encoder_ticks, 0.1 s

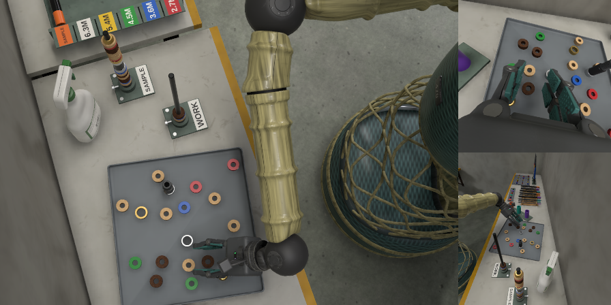R joints 96 -12 71 93 50 81 110, 668 382 69, 70 6 -71, 9 -100 0, 44. Torso joints 531. Camera 642 452 1371, -1 -24 -97, -100 -8 2
3137,1913,2856,3104,2616,2971,3299,44,531

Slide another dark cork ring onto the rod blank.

3133,1910,2852,3099,2609,2965,3301,44,531
